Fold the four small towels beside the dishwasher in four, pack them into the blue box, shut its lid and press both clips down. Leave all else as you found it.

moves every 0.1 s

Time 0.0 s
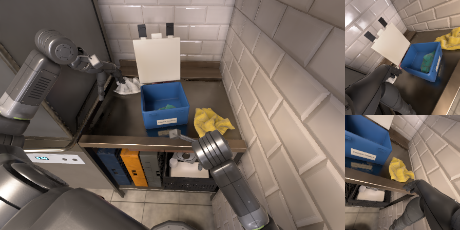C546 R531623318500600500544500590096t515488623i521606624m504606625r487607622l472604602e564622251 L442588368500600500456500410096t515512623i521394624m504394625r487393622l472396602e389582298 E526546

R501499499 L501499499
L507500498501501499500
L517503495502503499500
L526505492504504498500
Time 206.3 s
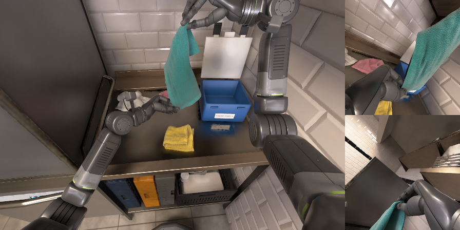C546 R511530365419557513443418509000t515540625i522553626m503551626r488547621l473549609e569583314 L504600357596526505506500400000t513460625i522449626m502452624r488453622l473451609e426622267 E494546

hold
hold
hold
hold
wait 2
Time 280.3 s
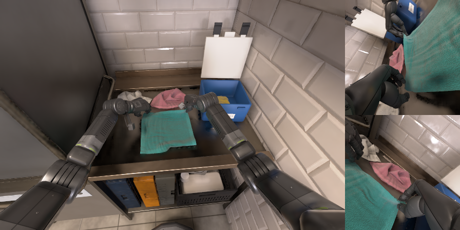C546 R520643398488598518475479595000t515539624i522551626m507548626r488547621l473549609e566611296 L460647394490590543416516448024t515472624i521433625m504434625r488434622l473433609e427606287 E494546

hold
hold
L497494501499496499500
L494490503498492498500
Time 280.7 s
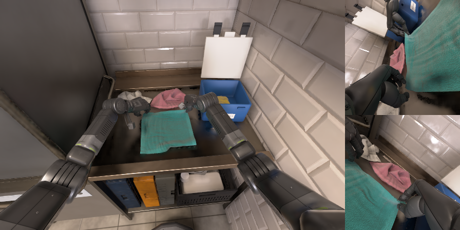C546 R520643398488598518475479595000t515539624i522551626m507548626r488547621l473549609e566611296 L459645394490591541419516444022t515472624i521434625m504434625r488434622l472432609e427606287 E494546

L494487504498488498500
L496487503497486497500
L499488502496485495500
L500490501495484495500
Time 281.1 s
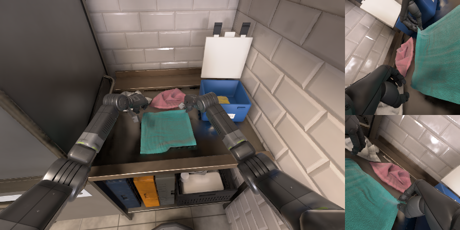C546 R520643398488598518475479595000t515539624i522551626m507548626r488547621l473549609e566611296 L458641396487593534433517427022t515472624i521434625m504434625r488434622l472432609e428605288 E494546

L501491500495484495500
L503492499494484494500
L503493499494484494500
L503494500495485495500
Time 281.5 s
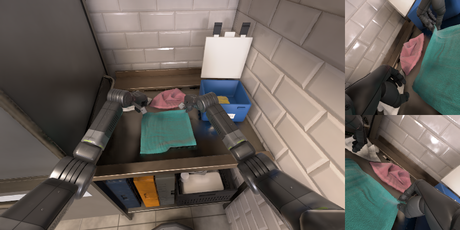C546 R520643398488598518475479595000t515539624i522551626m507548626r488547621l473549609e566611296 L459638396488597522455515412022t515472624i521434625m504434625r488434622l472432609e432605289 E494546

L503496499496485494500
L503499498496484494500
L503502498497484494500
L504503498497484494500
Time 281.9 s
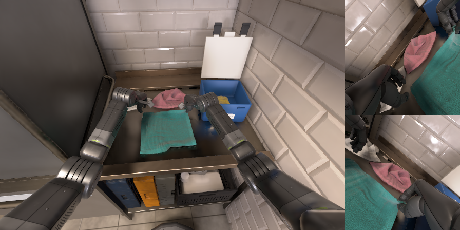C546 R520643398488598518475479595000t515539624i522551626m507548626r488547621l473549609e566611296 L460639395493599514478513403022t515472624i521434625m504434625r488434622l472432609e437605290 E494546

L504504497496484494500
L503504497497484494500
L502503498498488495500
L502502498498492497500
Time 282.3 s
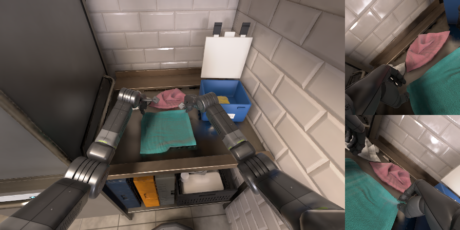C546 R520643398488598518475479595000t515539624i522551626m507548626r488547621l473549609e566611296 L462641394499600509499509400022t515472624i521434625m504434625r488434622l472432609e441606290 E494546

hold
hold
hold
L499502500500499500500
L500505502
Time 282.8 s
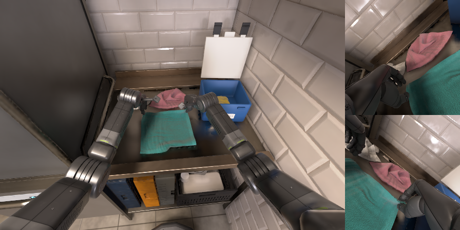C546 R520643398488598518475479595000t515539624i522551626m507548626r488547621l473549609e566611296 L462641394499600508502508400022t515472624i521434625m504434625r488434622l472432609e442605290 E494546

L501509504499499500500e500492506
L501511505499498500500e498490507
L500511504e500492506
L500511502500499499500
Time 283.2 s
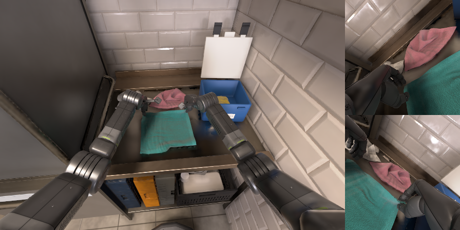C546 R520643398488598518475479595000t515539624i522551626m507548626r488547621l473549609e566611296 L462647397499600507504507400022t515472624i521434625m504434625r488434622l472432609e442602293 E494546

L500508500
L500506499
Le499498503
hold
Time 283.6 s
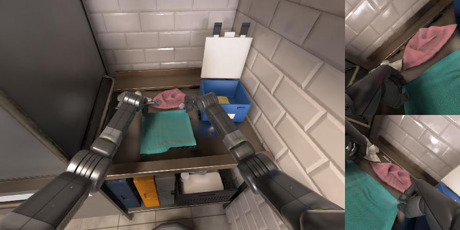C546 R520643398488598518475479594000t515539624i522551626m507548626r488547621l473549609e566611296 L462649397500600507505507400022t514471624i521434625m504434625r488434622l472432609e442602293 E494546

hold
Lt501499500i500503500m500502500r500503500l500503500
Lt501497500i500505500m500504500r500505500l500505500
Li500505500m500504500r500505500l500505500
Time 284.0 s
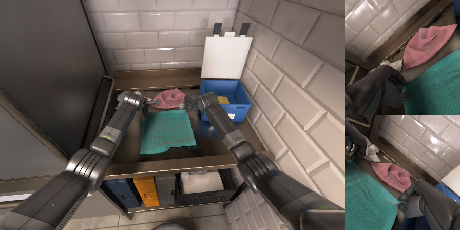C546 R520643398488598518475479595000t515539624i522551626m507548626r488547621l473549609e566611296 L462649397500600507505507400017t515470624i521438625m504437625r488437622l472436609e442602293 E494546

Lt500497500i500505500m500504500r500506500l500505500
Lt500497500i500505500m500504500r500506500l500506500
Li500505500m500504501r500506500l500506500
Lt500497501i500506500m500504501r500506500l500506500
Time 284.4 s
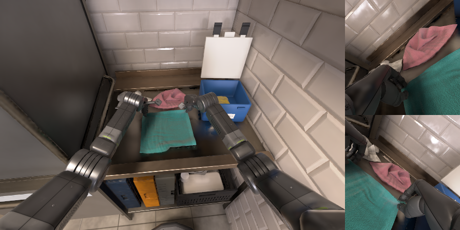C546 R520643398488598518475479595000t515539624i522551626m507548626r488547621l473549609e566611296 L462649397500600507505507400009t515467624i521443626m504441626r488444622l472443609e442602293 E494546

Lt500497501i500506500m500505500r500506500l500506500
Lt500496500i500506499m500506499r500506500l500506500
Lt500494500i500507499m500506500r500506500l501506500
L499502498t501493500m500505500
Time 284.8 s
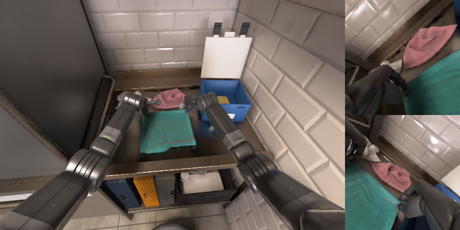C546 R520643398488598518475479595000t515539624i522551626m507548626r488547621l473549609e566611296 L463649397500600507505507400002t514465625i521448626m504448626r488451622l472450610e442602293 E494546

Lt501495500m500505500
Lt501490497i499506498m500503499
Lt503475490i498514494m500507496
Lt505463482i498521490m501510494
Lt506459479i498524489m501511494
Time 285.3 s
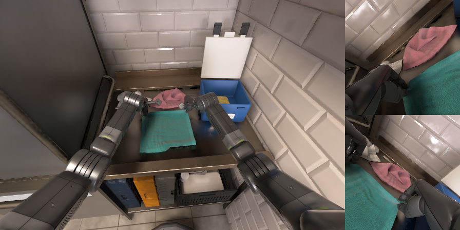C546 R520643398488598518475479595000t515539624i522551626m507548626r488547621l473549609e566611296 L463649397500600507505507400000t513463625i520448626m504451625r488453622l473451609e442602293 E494546

hold
hold
hold
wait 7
R500494498499500500500 L500494493501501499500
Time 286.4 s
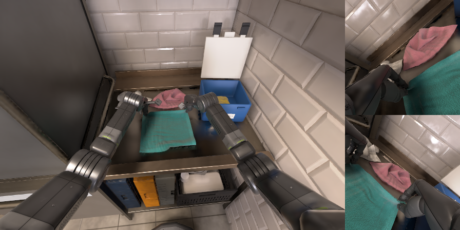C546 R520643398488598518475479595000t515539624i522551626m507548626r488547621l473549609e566611296 L463649397500600508505508400000t514463625i521449626m507451625r488453622l473451609e442602293 E494546

R500489496499501500500 L501485488503502498500
R499484493499502500500 L501476484505504496500
R499481490498502500500 L502469481506505495500e477513485
R500478487498501501500 L502468478505504496500e470508488
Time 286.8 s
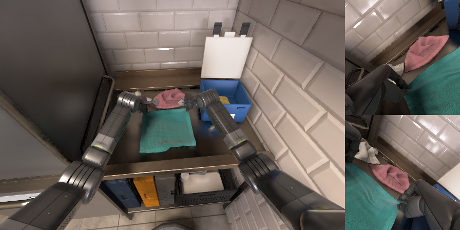C546 R520638395488598516477481596000t515539624i522551626m507548626r488547621l473549609e567611295 L464640391506599514501514401000t514463625i521449626m507451625r488453622l473451609e435609287 E494546

R501477485 L503470477504503497500e468502491
R502477480501501500500 L503473476503502498500e471500492
R503474477502501500500 L503472474503501499500e479501491
R502474474502500501500 L503473473503500499500
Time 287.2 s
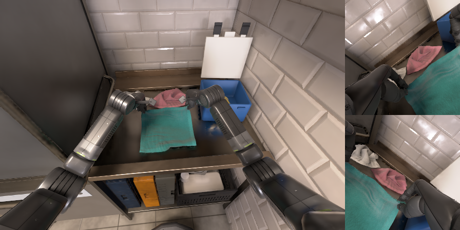C546 R521627387487598517478480596000t515539624i522551626m507548626r488547621l473549609e571613293 L465627381509598520498520402000t514463625i521449626m507451625r488453622l473451609e423610282 E494546

R503474474502500501500 L503473474
R503474473502500501500 L503473473502500500500
R503474474502500501500 L503473474503500500500
R502473473503500500500 L502474474502500500500
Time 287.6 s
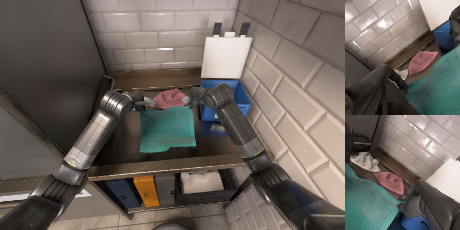C546 R522616376485597521479476595000t515539624i522551626m507548626r488547621l473549609e575615289 L466616370509597524499524403000t514463625i522449626m507451625r488453622l473451609e420612279 E494546

R502474473502500500500 L502474474502500500500
R503474474502500501500 L502474473502500500500
R502474474502500501500 L502474473502500500500
R502474473502500500500 L502474474502500500500e492495502
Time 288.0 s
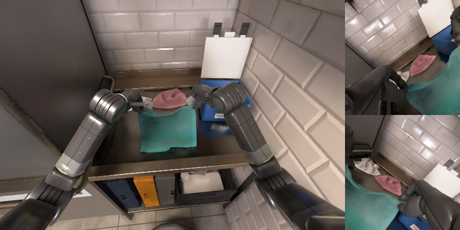C546 R523605365485596525479472594000t515539624i522551626m507548625r488547621l473549609e578616287 L468605359509596528499528404000t514463625i522449626m507451625r488453622l473451609e418612277 E494546

R503473473502500500500 L502473474502500500500e490492504
R502473474502500501500 L503473473502500500500e495493505
R502474474502500501500 L503473473502500500500e499494506
R503474473502500500500 L503474474502500500500
